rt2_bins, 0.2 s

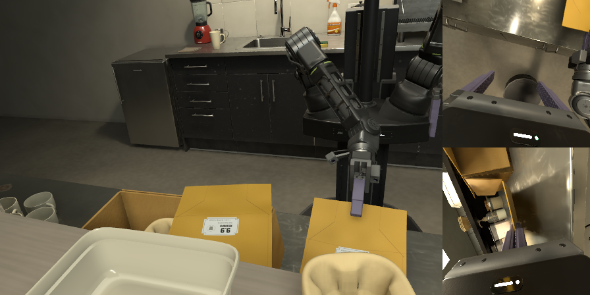R 752 13 903, 92 -1 -38, -38 0 -92, 2. L 548 231 1030, 0 0 -100, 0 -100 0, 110. Camera 1474 30 1433, -81 -38 -43, -37 92 -11

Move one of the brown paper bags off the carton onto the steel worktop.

0 124 128 113 128 156 128 254 128 128 128 128 128 128 0
